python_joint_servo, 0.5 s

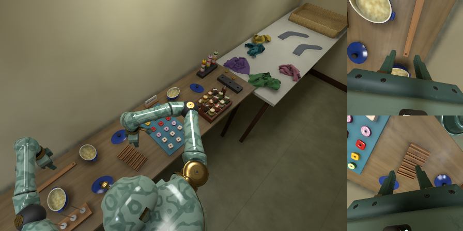R joints 107 47 -93 115 134 -112 53, 434 -194 1045, 0 -1 -100, -78 63 -1, 48. L joints 90 18 -63 49 115 -131 -13, 634 211 1026, -1 1 -100, 100 5 0, 44. Torso joints 328. Base. Camera -34 -7 1958, 41 -41 -82, -68 -73 2
right.servo_j([1.862, 0.817, -1.616, 2.003, 2.332, -1.948, 0.931])
right.gripper.move(0.048)
left.servo_j([1.564, 0.306, -1.094, 0.854, 1.999, -2.285, -0.218])
left.gripper.move(0.044)
torso.move(0.328)
base.move(0.000, 0.000, 0.000)

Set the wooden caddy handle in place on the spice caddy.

right.servo_j([1.862, 0.819, -1.615, 2.004, 2.332, -1.947, 0.929])
left.servo_j([1.564, 0.305, -1.095, 0.854, 1.999, -2.286, -0.217])
base.move(0.000, 0.087, 0.000)
